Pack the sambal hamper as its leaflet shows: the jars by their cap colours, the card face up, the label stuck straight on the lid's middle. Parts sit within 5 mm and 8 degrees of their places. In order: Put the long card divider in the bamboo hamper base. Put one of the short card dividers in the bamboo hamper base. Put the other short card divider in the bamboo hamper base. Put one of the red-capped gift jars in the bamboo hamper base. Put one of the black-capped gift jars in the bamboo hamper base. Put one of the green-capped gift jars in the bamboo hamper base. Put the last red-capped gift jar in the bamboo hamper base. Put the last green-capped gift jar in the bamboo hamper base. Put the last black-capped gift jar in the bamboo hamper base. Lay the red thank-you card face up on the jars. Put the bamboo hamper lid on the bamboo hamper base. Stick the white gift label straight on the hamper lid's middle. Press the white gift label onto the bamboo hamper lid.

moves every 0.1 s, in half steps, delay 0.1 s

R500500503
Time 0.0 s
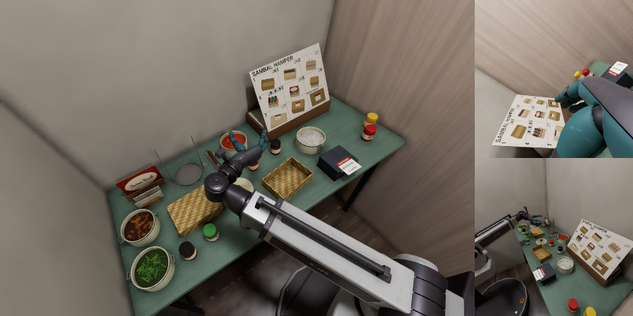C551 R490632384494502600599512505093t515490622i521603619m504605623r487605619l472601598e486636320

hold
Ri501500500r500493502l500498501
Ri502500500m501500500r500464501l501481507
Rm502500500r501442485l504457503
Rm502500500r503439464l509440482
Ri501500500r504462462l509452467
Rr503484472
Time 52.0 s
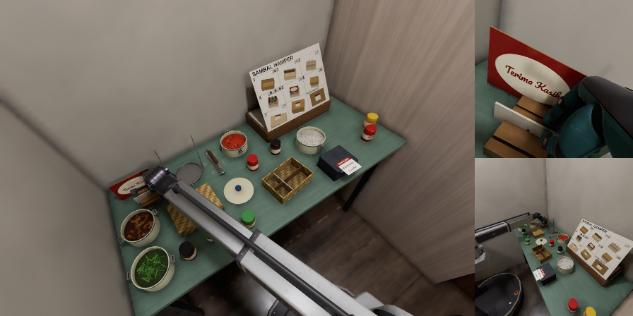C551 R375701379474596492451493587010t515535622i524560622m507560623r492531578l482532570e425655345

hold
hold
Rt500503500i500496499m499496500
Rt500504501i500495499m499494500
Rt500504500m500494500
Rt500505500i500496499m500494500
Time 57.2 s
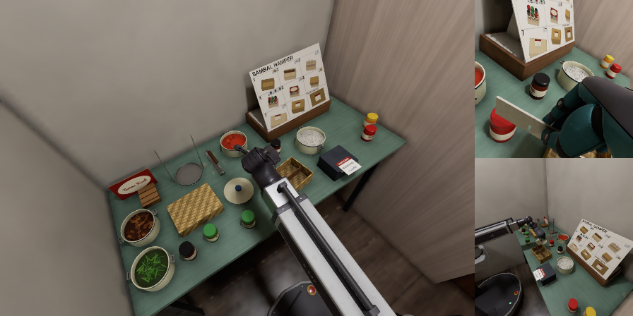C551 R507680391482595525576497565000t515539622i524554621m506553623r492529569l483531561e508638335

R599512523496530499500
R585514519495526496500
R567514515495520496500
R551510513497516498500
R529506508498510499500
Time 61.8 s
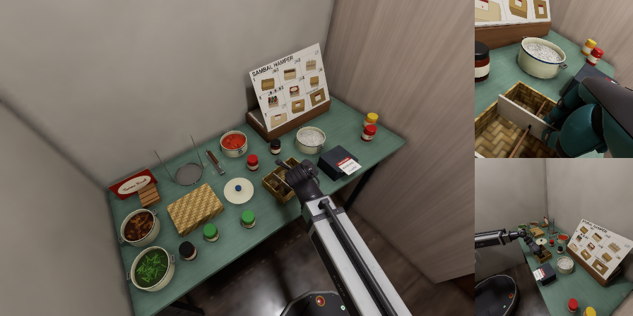C551 R538697383485596523575495566000t515539622i524555621m506553624r492529569l483531561e535652326

R499530502
R500520500
hold
hold
hold
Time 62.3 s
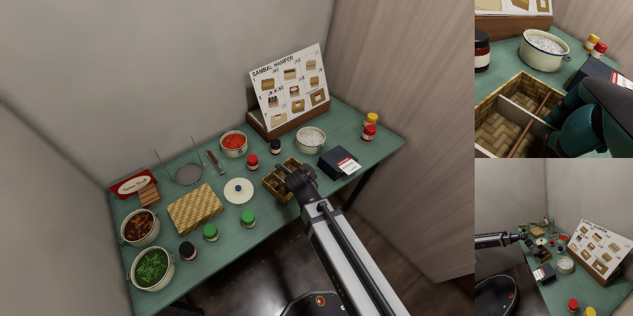C551 R538703383485596524575495566000t515539622i524555621m506553624r492529569l483531561e535657326

hold
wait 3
Rt500504498m500498499r500500499
Rt500501500i500501500m500499500r500500499
Rt500499500m500501500r499500500
Rm500501500r499500500
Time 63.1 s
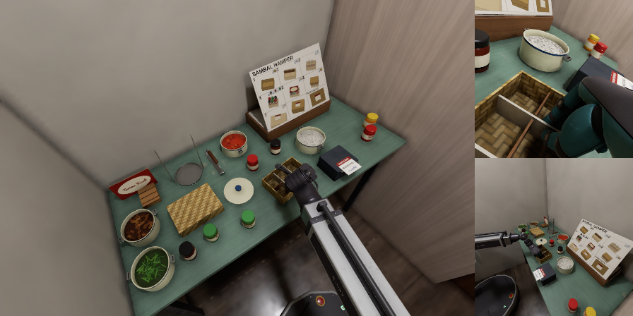C551 R538703383485596523575495566001t515538623i524555621m506554624r492529569l483531561e535657326

Rt500499500i500501501m500502500r500500499
Rt500499500r500500499
Rt500496500i500505501m500505500r501500500l500500501
Ri500504501m500506500r500501503l500500502
Rt500498499m500504499
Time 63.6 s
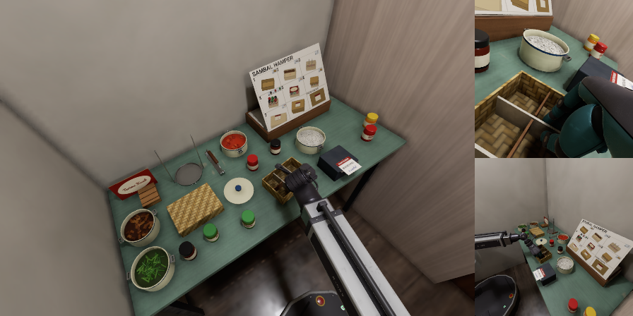C551 R538703383485596524575495566009t515535622i524559622m506559624r493529570l483531562e535657326

Rr499500503l500500505
Rt500501500r499501503l500500505
Rr499501503
Rr500501503
Rr500501503l500501503
hold
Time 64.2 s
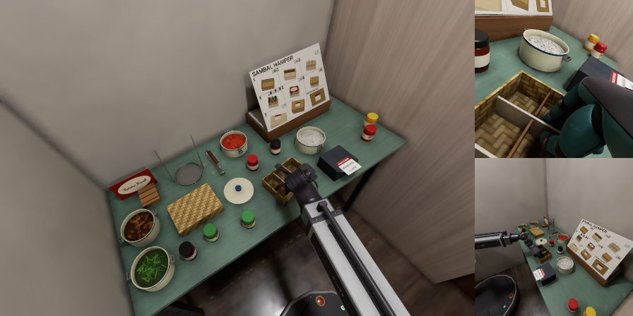C551 R538703383485596523575495566010t515535622i524560622m506560623r492531577l482531568e535657326

R500494500
R498486499l500501502
R497476500
R499468502
R499466502l500501501
R499466502
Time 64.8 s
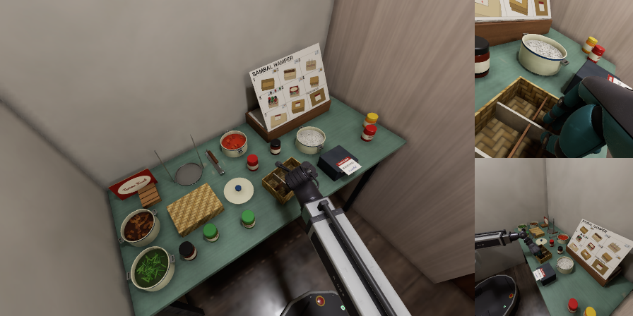C551 R538698382485596523575495566010t515535622i524560622m506560623r492532578l482532570e535651326

R499474502
R499486502
hold
hold
hold
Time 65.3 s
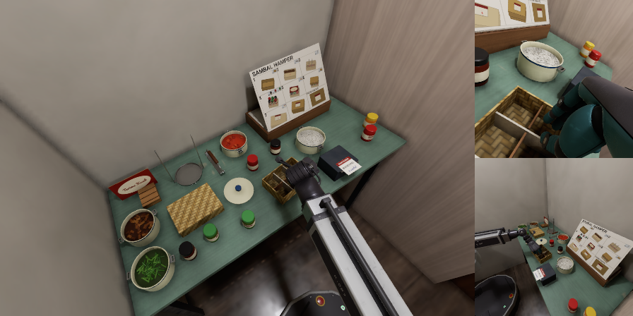C551 R538693383485596524575495566010t515535622i524560622m506560623r492532578l482532570e535649326

Rt500498500i500502500
Rt500489502i500513501m499494496
Rt499474503i499529501m499484485
Rt500464501i493537497m499479473
Rt500466498i493530495m502484474
Rm502492479
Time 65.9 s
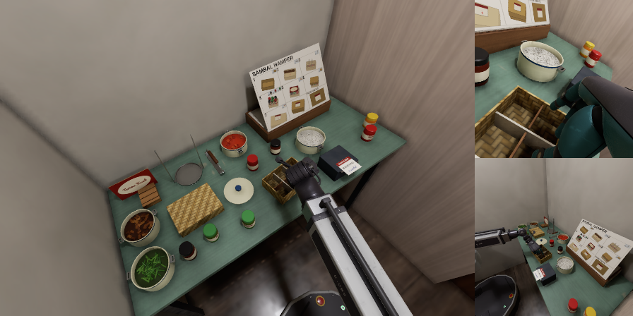C551 R538693383485596524575495566053t515500625i518597621m506539598r492532578l482532570e535649326

Ri497506498m500497489
hold
hold
R492498504500490497500t500503500i499497501m500500499
R485496509499480494500t500507500i500494502
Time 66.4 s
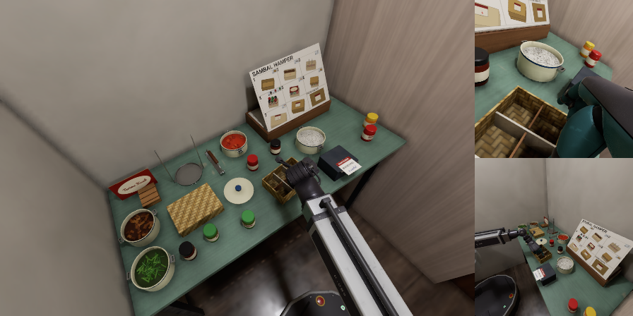C551 R538693383485596523573495568063t515491622i515602619m506536587r492532578l482532570e535649326

R477492513500472490500t500510500i500491503
R473490514500466487500t500510499i500490502
R472490516500464487500t500510499i500495501
R472492516500462487500t500504500i500497501
R470492515500462487500t500504500
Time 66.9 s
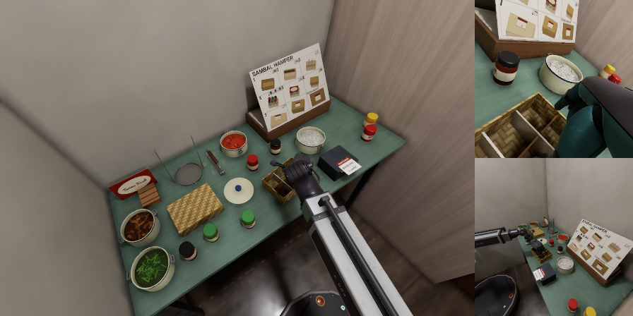C551 R532691386489598519552489585044t515505622i515592622m506536587r492532578l482532570e534647327

R470490515501462486500
R472490516501464486500t500502500i500497501
R469492516501464486500t500502500i500496500m500500499r500499499
R469492516502462488500t500499500i500499500m501500500r499500500
R470492515502462488500t500500501i500498500m500499500
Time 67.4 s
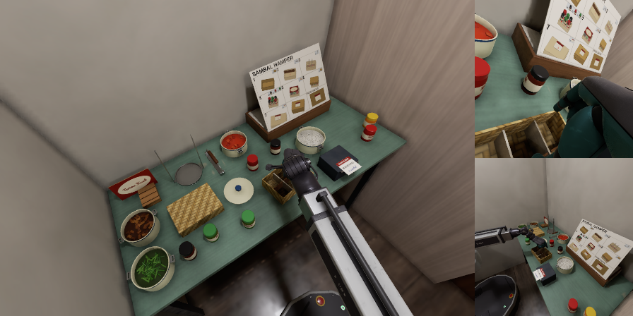C551 R525689390496599517519484597040t515507622i515588622m506536586r492531578l482532570e533646329

R470492515503464487500t500499500i499500500m500500501
R470492515503464487500r500500499
R470492515503462487500
R472492513504462485500
R472494513506462487500i501499500
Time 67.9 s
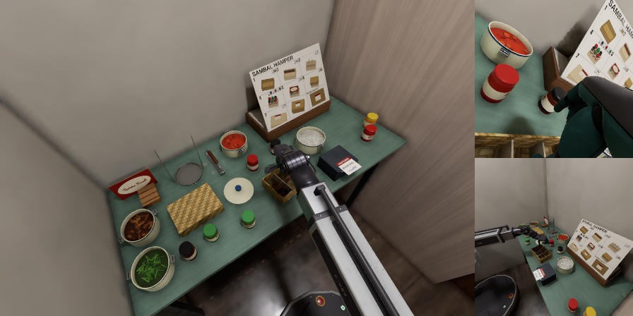C551 R518686393503598518484482597041t515507622i515588622m506536587r491532578l482532570e532644333

R470494515504462488500
R470492515504464488500i501500500
R470492515506464487500
R470492512507462488500i499500500
R472494513507462488500
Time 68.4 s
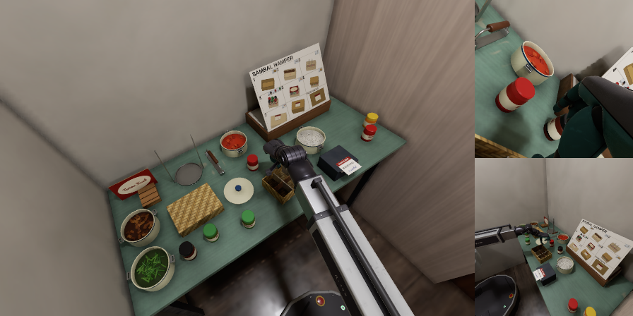C551 R510684398508596526448482583040t515507622i516588622m506536587r491532578l482532570e531642339

R472494513507464488500
R470492515507464488500i500501500
R472492513507462488500
R472494513509462489500
R474494513509462489500
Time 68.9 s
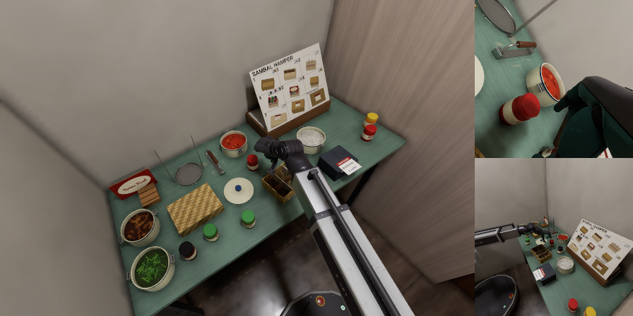C551 R503682401509593535421485560041t515507622i515588622m506536587r491532578l482532570e529641346

R474494513509464489500
R474494513509462489500
R473496512510462490500
R474498513509462492500
R476500511509464492500
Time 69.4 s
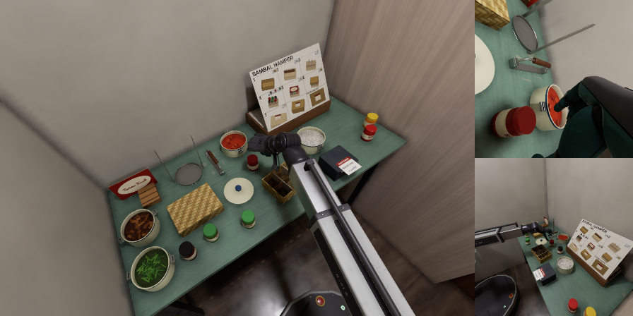C551 R496681405505589545405490529041t515507622i515588622m506536587r491532578l482532570e528640353

R478502511510464490500
R480504509510464490500
R484508508509466492500
R488510508508468493500
R493510505505474494500
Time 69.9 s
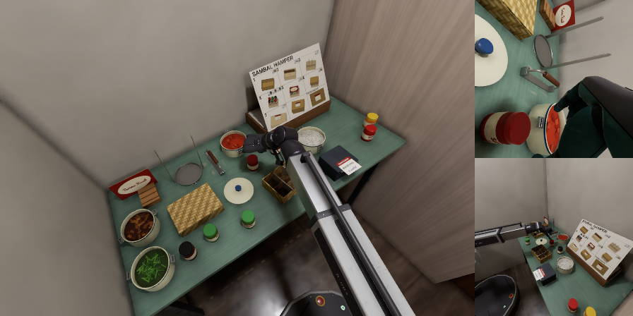C551 R491682407497585553400496501041t515507622i515588622m506536587r491532578l482532570e528640359

R496510502504482495500
hold
R499504502
R499500502500500500500
hold
R500504500
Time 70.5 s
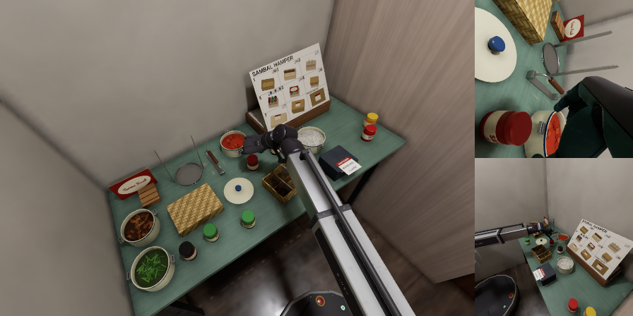C551 R491683408494584555401499490041t515507622i515588622m506536587r491532578l482532570e528641362

R500522500
R499540502
R497548500501500498500
R497546500
R498540499
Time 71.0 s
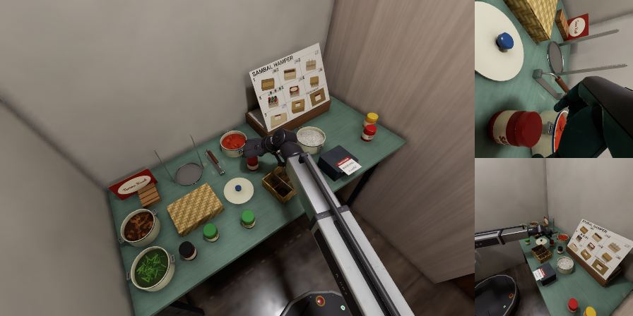C551 R490691408494583555401500490041t515507622i515588622m506536587r491532578l482532570e528649362

R500532500
R500520500
hold
hold
Rt500503500i500489501
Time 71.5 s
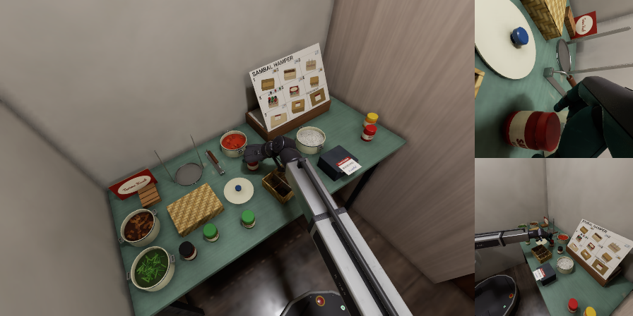C551 R491697408494583555401500490041t515507622i515588622m506536587r491532578l482532570e528653362

Rt500506500i500488501
Rt500509500
Rt500509500i500497500
hold
Ri500504500
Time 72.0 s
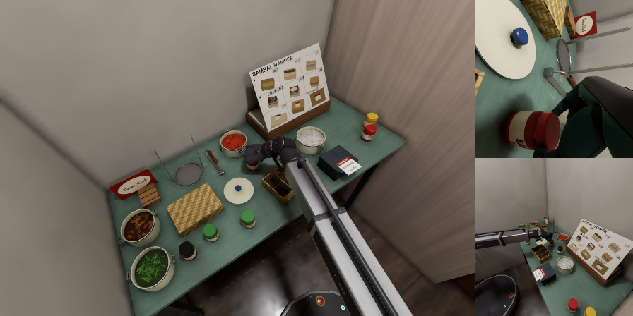C551 R491696408494583555401500490027t515516622i515578623m506536587r491532578l482532570e528653362

Rt500497500i500498500m500500499l501500500
Rt501502499i501493500m500498496r501499496l501499497
Rt501507498i501487499l502499496
Rt501509499i501489499m500498496r500499496
Rt500513498i501486498m500498496r500499496l502500496
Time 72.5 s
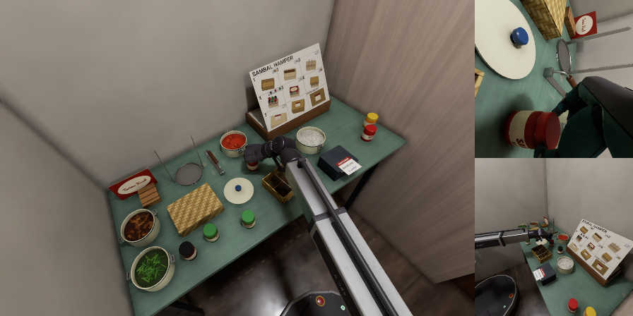C551 R491696408494583555401500490023t516516622i516574623m506535583r492531575l483531567e528653362

Rm500498496r500499496l501499496
Rm500499496r500499496l501499496
Rt501514498m500499496r500499496l501499496
Rm500499496r500499496l501500496
Rm500499496r500499496
Rm500499496r500499496l500500498
Rm500499496r500500496l500501498
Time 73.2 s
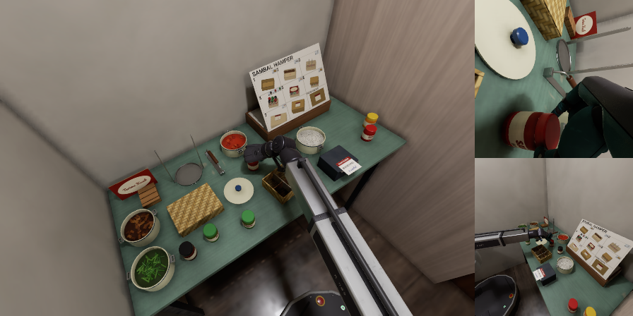C551 R491696408494583555401500490023t515515622i515575623m507532574r492528567l483530558e528653362

hold
R499488502m500500497r500500497
R499464502
R506440492500502500500
R518426474500504500500
R532422454500504500500
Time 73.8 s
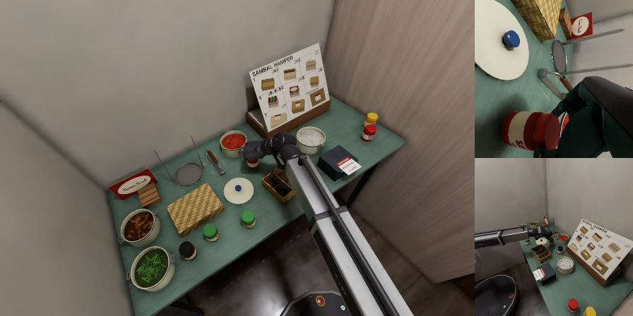C551 R491688406495583555400500491023t515515622i515575623m507532571r492528565l483531557e529644359

R542428441500504500500
R548438433498506499500
R550448430498506499500
R549460432500504500500
R548472436500504500500
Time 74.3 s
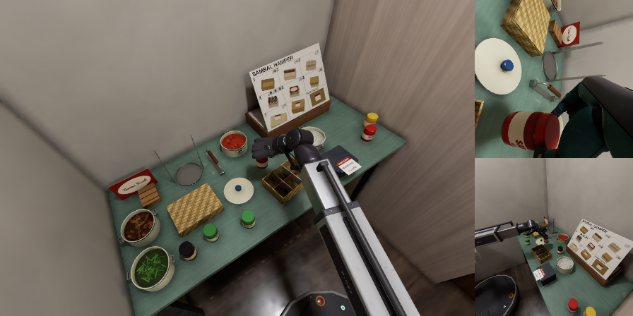C551 R503671390497583555400500495023t515515622i515575623m507532571r492528565l483531557e539631341

R539490447500504500500
R527508463498504499500
R517516478498504499500
R507512491
hold
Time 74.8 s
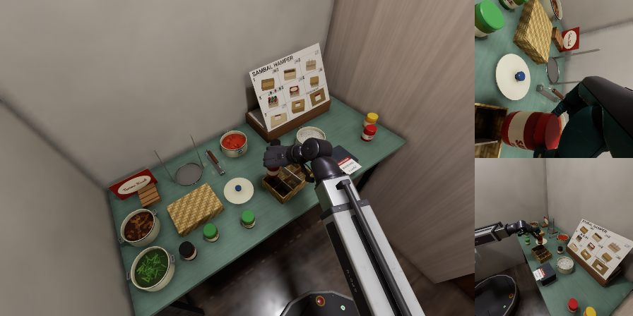C551 R511671379499583556400500499023t515515622i515575623m507532571r492528565l483531557e544632331

hold
hold
R496520502500500497500
R496542502
R496550502500500497500
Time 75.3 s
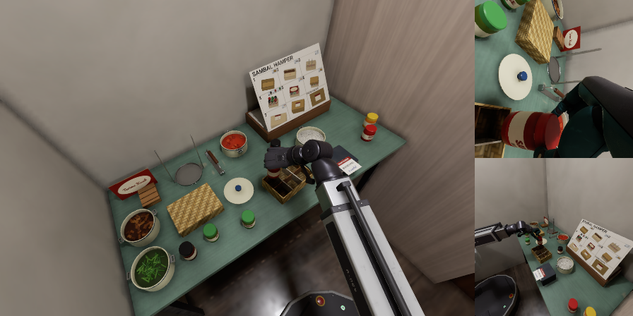C551 R511674379500583555400501499023t515515622i515575623m507532571r492528565l483531557e543635331

R497544500
R497536500
R498530499
R500530500
R499532502
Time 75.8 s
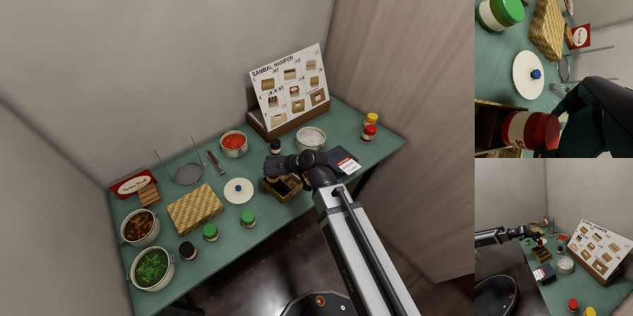C551 R510684379501583555400502499023t515515622i515575623m507532571r492528565l483531557e543643330

R499536502
R500538500
R500538500
R500536500
R497522500
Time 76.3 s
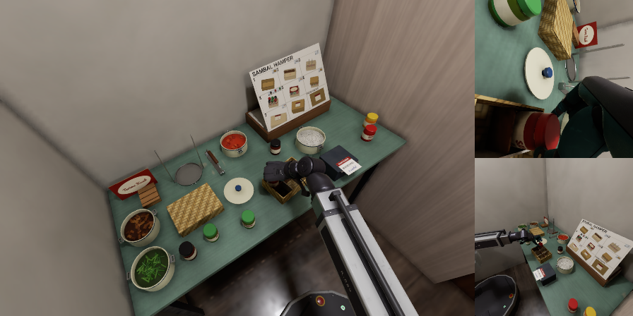C551 R511694379501583555400502499023t515515622i515575623m507532571r492528565l483531557e543651330

hold
hold
hold
hold
Rt501509499i501492500
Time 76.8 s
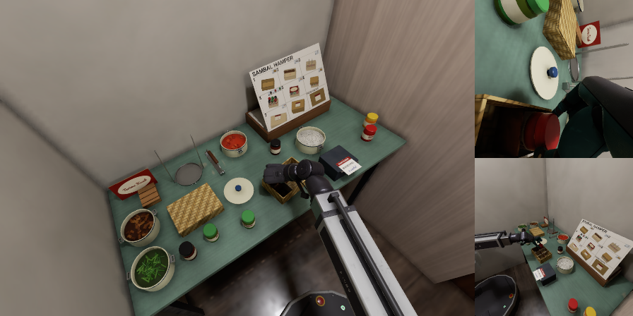C551 R510695379501583555400502499023t515515622i515574623m507532571r492528565l483531557e543652330

Rt500501500i500499500r500500499
Rt500499500i500500499r500500499
R499502502i500500499r499500500
Rt500499500i500501500r499500500
Rr500500499
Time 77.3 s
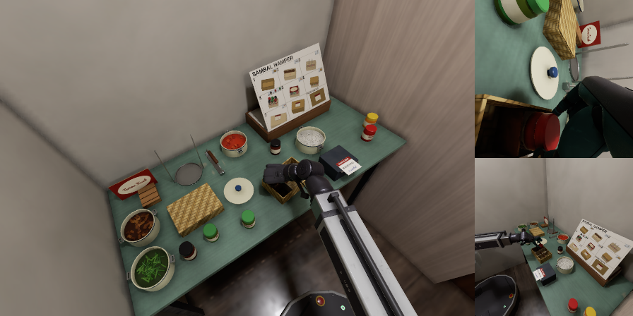C551 R510695379501583555400502499026t515513622i515577623m507531571r492528565l483531557e543652330

Rt500496500i500504501r501500500
Rt500495500i500507500m500501507r500500503l500500502
Rt500497500m500502510l499500509
Rt500500499m500504512r499502509l499500506
Rt500502500m500503509l500501509
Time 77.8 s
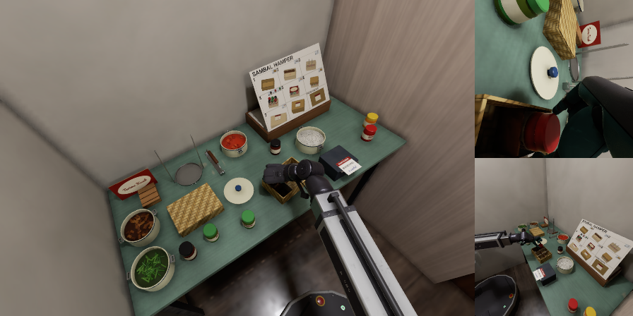C551 R510695379501583555400502499034t515509622i515583623m507533578r492528569l482531561e543652330

Rm500501503r500501505l500501505
Rm500501503r500501504l500501506
Rm499501503
hold
R500496500r500501501
R500484500
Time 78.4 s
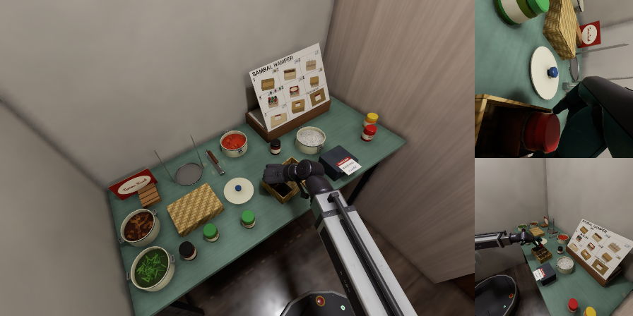C551 R510695379501583555400502499034t515511622i515584623m506536587r492531578l482532570e543651330

R500470503t500497500i500504500l500500501
R499458504500502500500t500496500
R501448518500504500500
R505446545500508500500
R508450573500512500500
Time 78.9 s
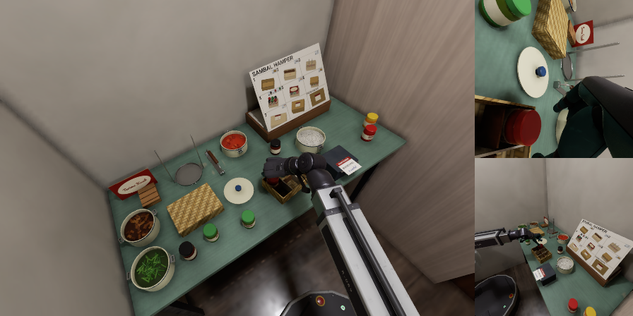C551 R511684383502583555400502502039t515507622i515588622m506536587r492532578l482532570e543642334

R512462591499514502500
R514474601500514500500
R515484604502514501500
R515490604502512501500
R515496604502512501500
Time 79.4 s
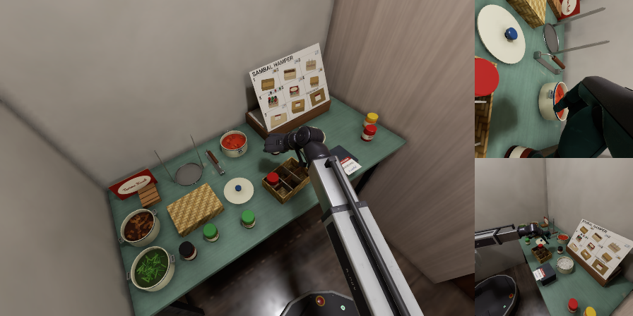C551 R515678405507584554401501512040t515507622i515588622m506536587r492532578l482532570e543637351

R514502601502514501500
R513512587502514501500
R510522571503512500500
R507530549501510498500
R503528528
